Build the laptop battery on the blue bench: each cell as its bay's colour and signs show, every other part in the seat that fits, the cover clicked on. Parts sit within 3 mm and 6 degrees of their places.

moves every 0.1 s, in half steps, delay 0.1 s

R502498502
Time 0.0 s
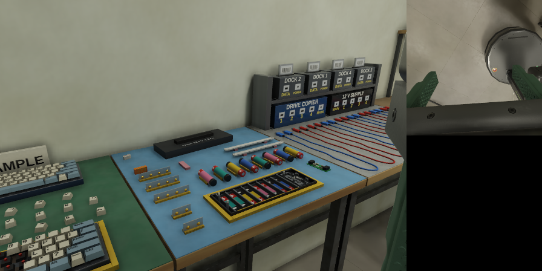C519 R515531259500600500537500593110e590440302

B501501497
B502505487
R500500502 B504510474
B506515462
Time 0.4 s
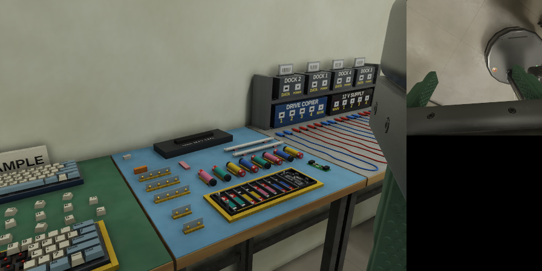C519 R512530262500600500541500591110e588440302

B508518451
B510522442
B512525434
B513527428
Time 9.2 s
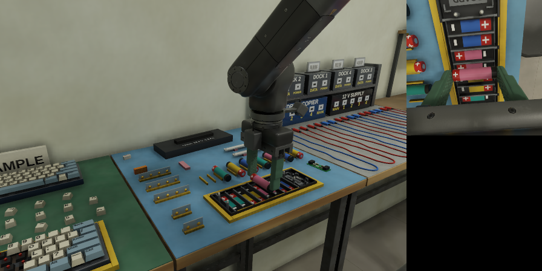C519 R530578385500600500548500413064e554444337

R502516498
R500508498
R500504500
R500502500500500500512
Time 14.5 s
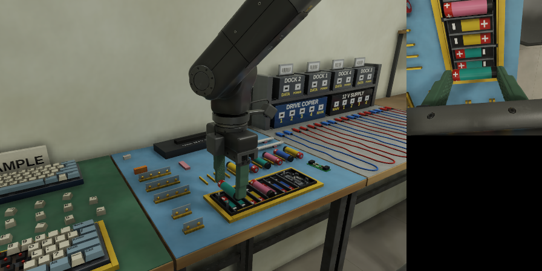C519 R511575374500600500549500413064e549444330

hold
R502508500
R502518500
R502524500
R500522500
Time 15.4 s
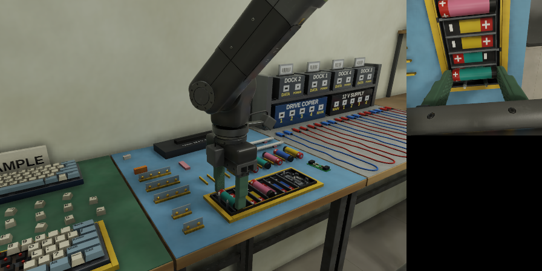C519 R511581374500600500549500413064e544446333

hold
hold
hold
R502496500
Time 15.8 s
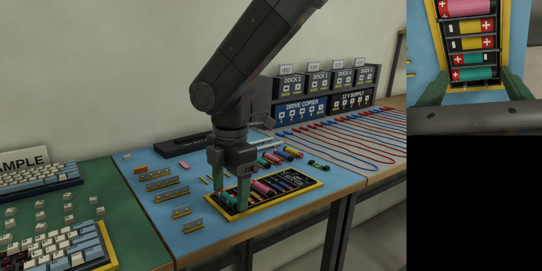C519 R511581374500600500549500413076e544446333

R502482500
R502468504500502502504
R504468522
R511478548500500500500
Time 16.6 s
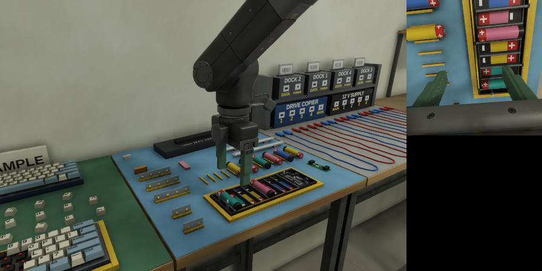C519 R515575395500600499548500412080e547448344

R519502582
R513502544
R506500514
hold
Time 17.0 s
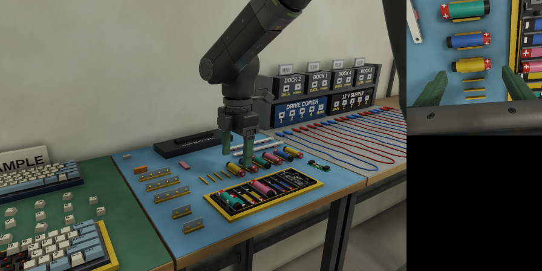C519 R519575411500600499548500412080e547452351

R500500498
hold
hold
hold
R500508498
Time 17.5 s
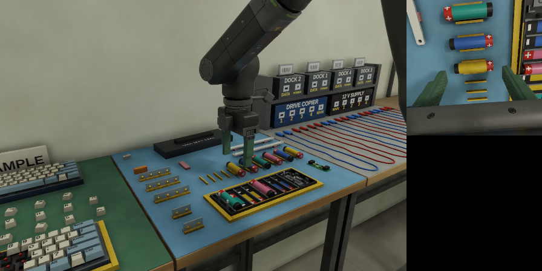C519 R519576411500600500548500412080e547452351

R500518500
R500524500
R500522498
R502516498
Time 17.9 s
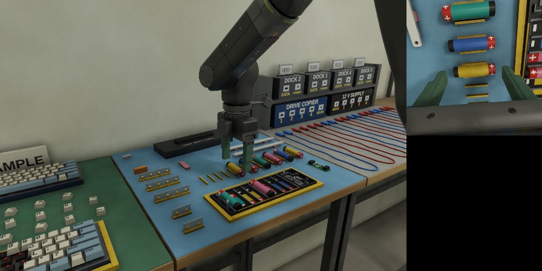C519 R518580411500600500548500412080e544454354

R502508498500500500478
R500504500
hold
hold
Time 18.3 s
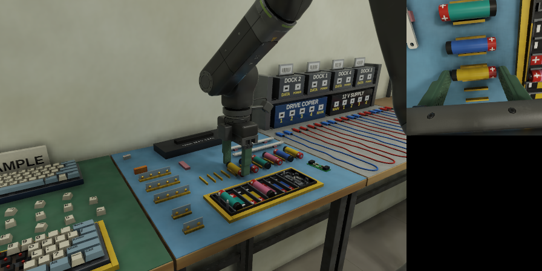C519 R518582411500600500548500412064e544454354

R502498498
hold
R502496498
R502480498
R502464496
R502458480
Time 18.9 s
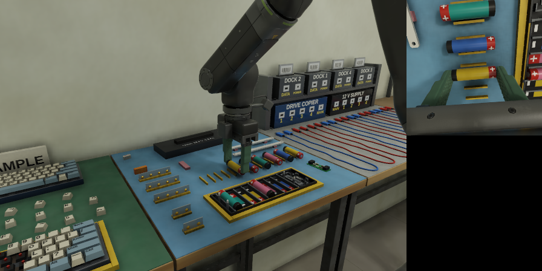C519 R519578411500600500548500412064e546452352

R503462458
R505474424
R508490394
R508502384
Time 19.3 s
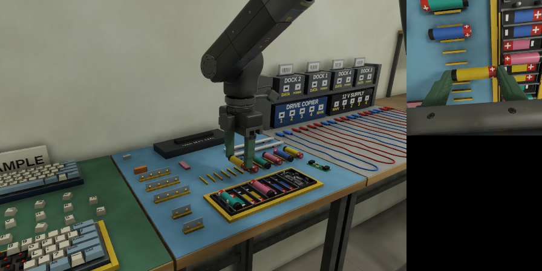C519 R519573396500600500548500412064e550446341

R508508394
R507510428
R505508462
R502504486
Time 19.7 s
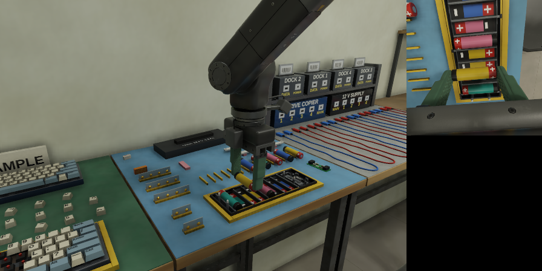C519 R520575379500600500548500412064e552443332

hold
hold
hold
R502508498
R502518498
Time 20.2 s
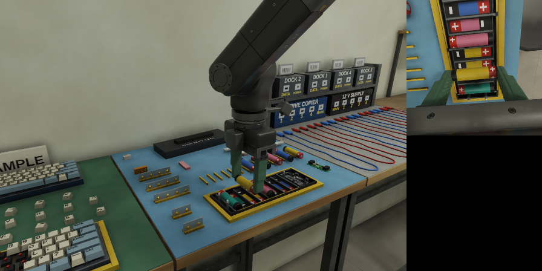C519 R520575379500600500548500412064e552443333

R500524500
R500522500
R502516500
R502508500
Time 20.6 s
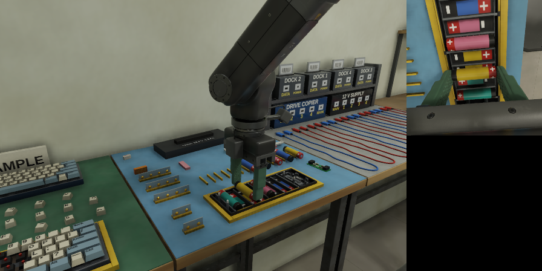C519 R520580379500600500548500412064e549445335

R502504498
R500502498502500500512
hold
hold
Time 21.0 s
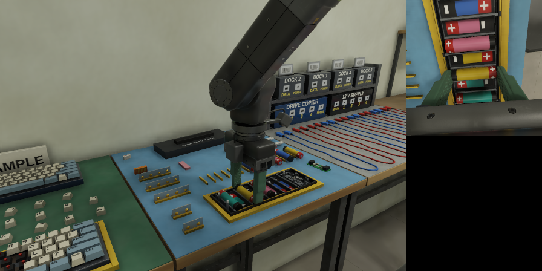C519 R520581379500600500548500412064e548445335

R502500500
R502498500
R502482500
R502468502500500500504
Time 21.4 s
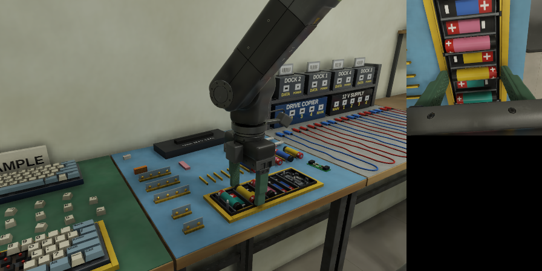C519 R520581379500600500548500412076e549445335

R504468514
R507476532
R513488560
R520496586
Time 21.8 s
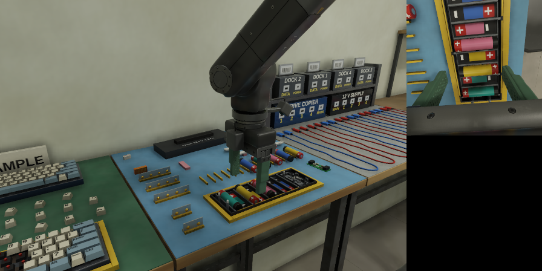C519 R521575384500600500548500412080e552444336

R522500602
R522500604500498500500
R520502596
R517504584
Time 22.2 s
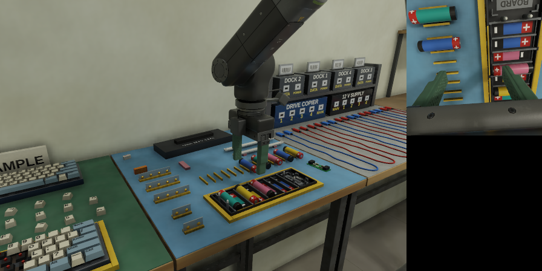C519 R526575405500600500549500413080e551449349

R513502556
R506500528
R502498508
hold
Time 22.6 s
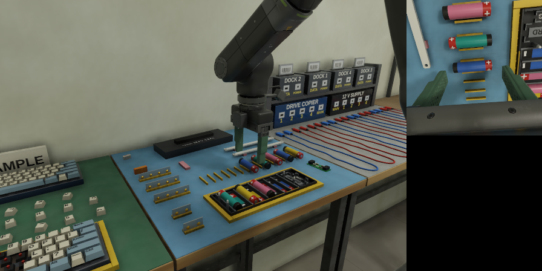C519 R528575416500600500549500413080e550452354

hold
R502500498
hold
R500504498
R498514498
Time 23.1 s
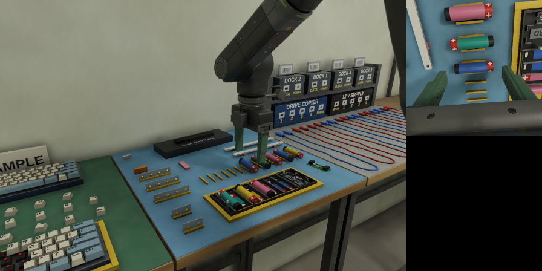C519 R528576416500600500549500413080e550452354

R500522498500502500500
R500524498
R500520498
R502514498
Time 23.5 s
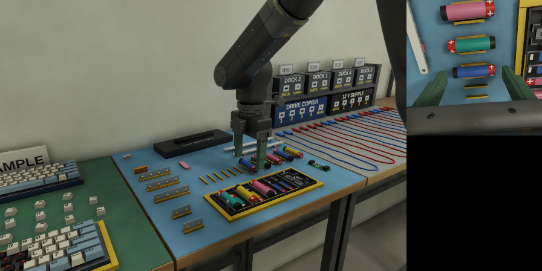C519 R528581416500600500548500412080e548454357

R502506500
hold
hold
R500498498500500500478
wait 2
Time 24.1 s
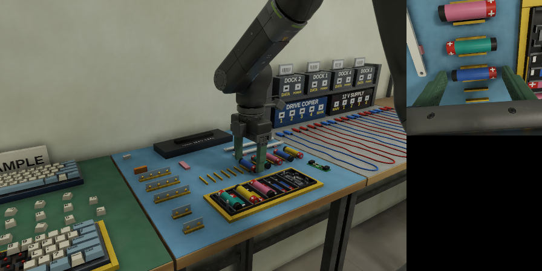C519 R528582416500600500548500412080e548454357

hold
hold
hold
R502496498
R502482498
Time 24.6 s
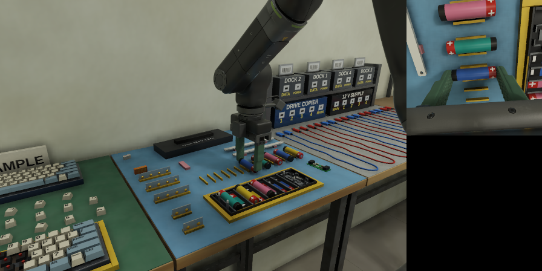C519 R528582416500600500548500412064e548454357

R502466496
R508458484
R517460466
R529474435
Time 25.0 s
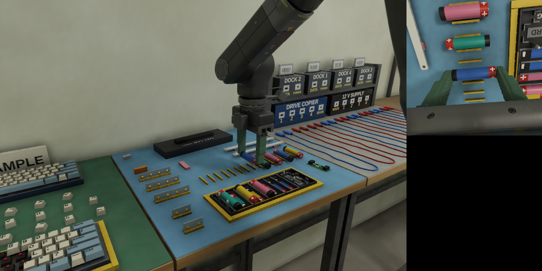C519 R529574412500600500548500412064e552450351

R540492411
R544502405
R540506413
R527508440
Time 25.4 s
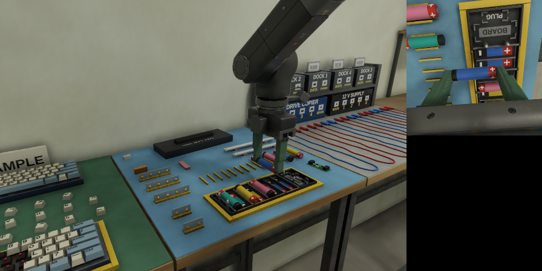C519 R538574394500600500548500412064e559443339

R515508468
R508504488
R502502496
hold
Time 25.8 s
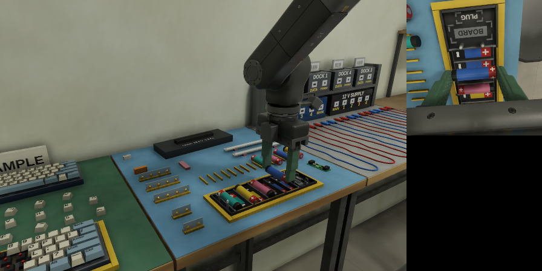C519 R540575390500600500548500412064e560443337

hold
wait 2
R500508500
R500516500
R502522498
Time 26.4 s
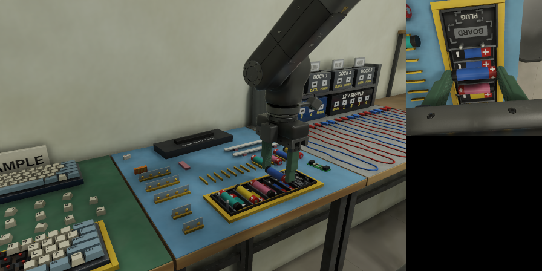C519 R540576390500600500548500412064e558443339

R502522498
R500516498
R500508500
R500504500
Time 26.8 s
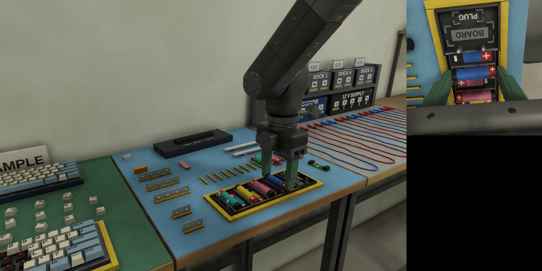C519 R540581389500600500548500412064e556445341

R500502500500500502512
hold
R502500498500500500500
hold
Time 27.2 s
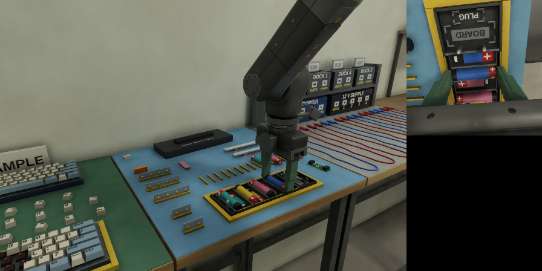C519 R540581390499600500548500412064e556445342

hold
hold
R500496500
R500482500
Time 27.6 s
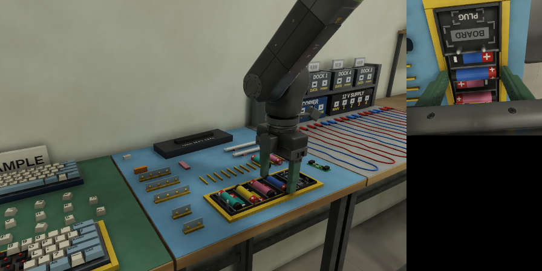C519 R540581389500600500548500412076e556445342

R500468502500500500504
R500468518
R499478540
R493488574
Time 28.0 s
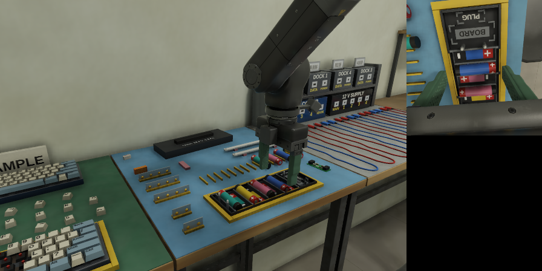C519 R540576392500600500548500412080e559444340

R490496602500498500500
R490502612
R492504602
R495502568
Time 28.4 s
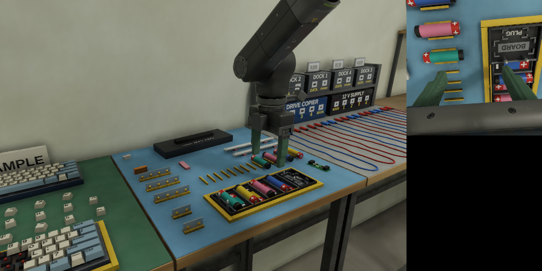C519 R537575414500600499549500413080e555450354

R499502534
R500500512
hold
hold
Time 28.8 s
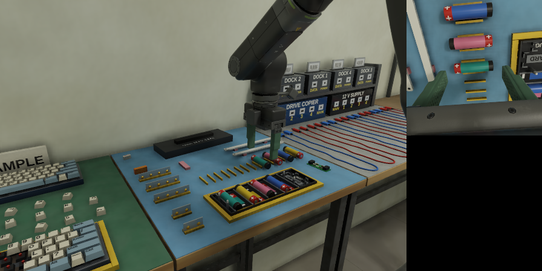C519 R537576421500600500549500413080e554452357

hold
hold
R500498498
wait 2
R498508498
R498518498
R500524498
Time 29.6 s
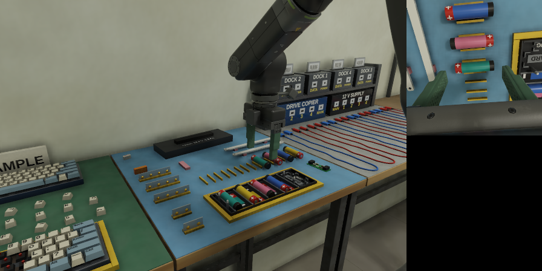C519 R537577421500600500549500413080e553453358

R502524498
R502518498
R502510498500500500478
hold
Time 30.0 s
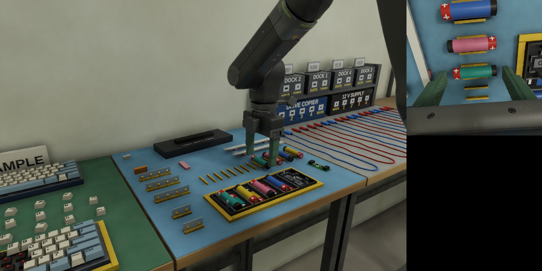C519 R537581421500600500549500413080e552454360

R500500498
hold
hold
hold
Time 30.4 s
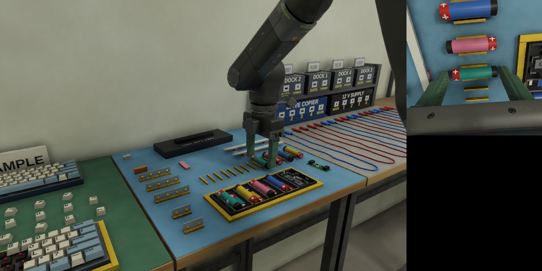C519 R537582421500600500549500413064e552455361

R502496498
R502482498
R500464496
R492456480
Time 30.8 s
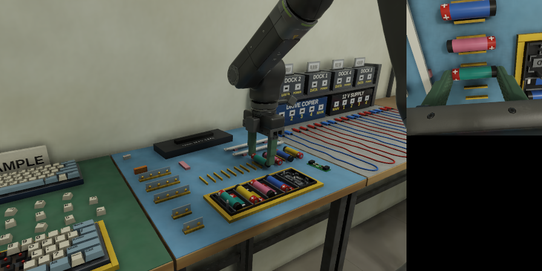C519 R537578421500600500549500413064e553453358

R481460458
R465476425
R450490395
R444498377
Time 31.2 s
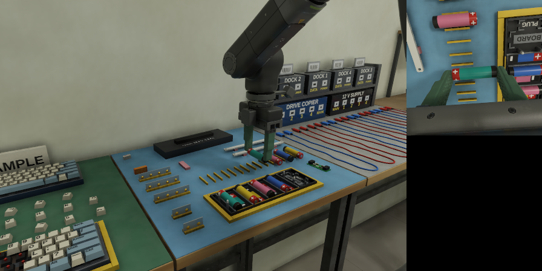C519 R529573406500600500549500413064e553447346

R442502373
R446506381
R452508395
R469508429
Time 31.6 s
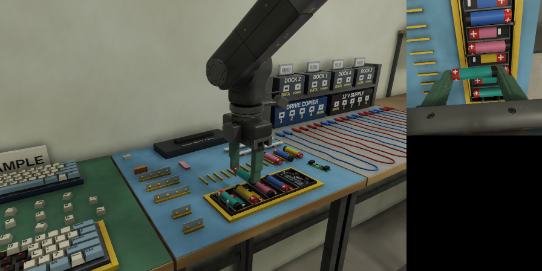C519 R518574381500600500549500413064e551444333

R483506462
R494502486
R498500496500502500500
hold
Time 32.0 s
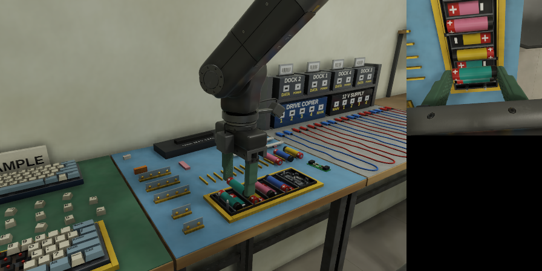C519 R515575376500600500548500412064e550443331

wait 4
R502500500
hold
hold
R502498500
hold
R502504500
R500512500
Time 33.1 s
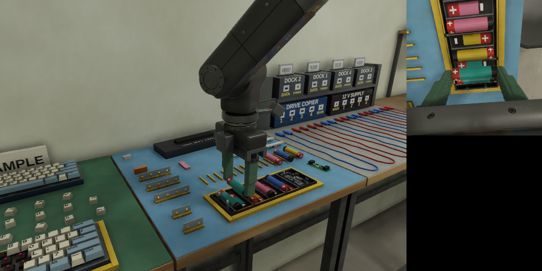C519 R515575376500600500548500412064e550444331

R500520498
R500524498
R502520500
R502512500
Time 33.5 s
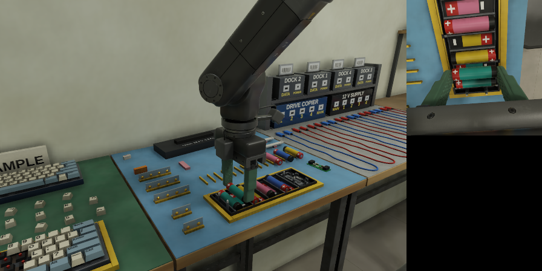C519 R515580376500600500548500412064e547445334

R502506500
hold
R500500500500498500512
hold
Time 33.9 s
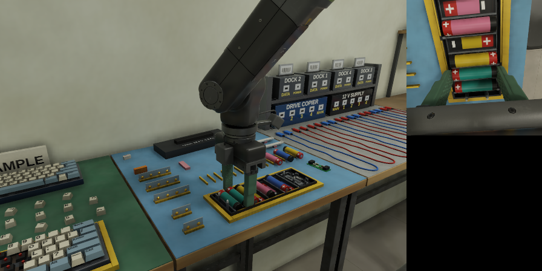C519 R515581376500600500548500412064e546446334

hold
hold
hold
R502500498
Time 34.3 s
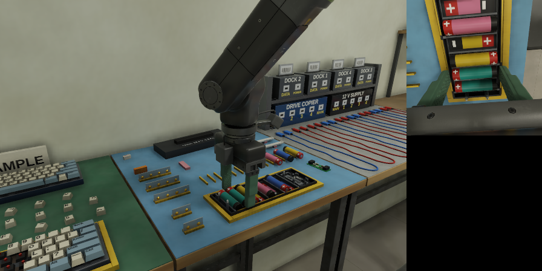C519 R515581376500600500549500413076e546446334

R502490498
R502474498
R508466508500500502504
R518472524
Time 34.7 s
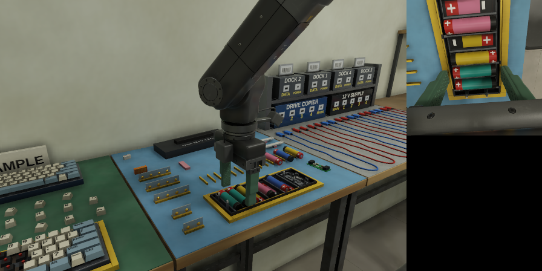C519 R515578376500600500549500413081e549444332

R533484549500502500500
R547494579
R560500599
R566500605
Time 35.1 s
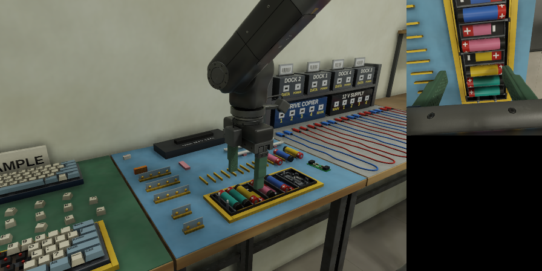C519 R523575389500600500548500412080e553445340

R570500607
R568500609
R566500605
R562502595
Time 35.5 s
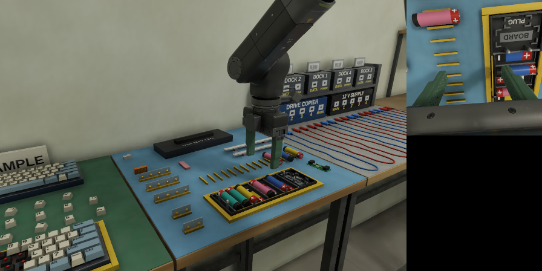C519 R538575412499600499548500412080e556449353

R547502573
R529502544
R514500520
hold
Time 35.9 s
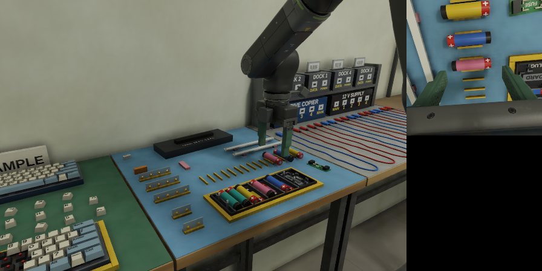C519 R546576426499600500548500412080e558453360

hold
hold
hold
hold
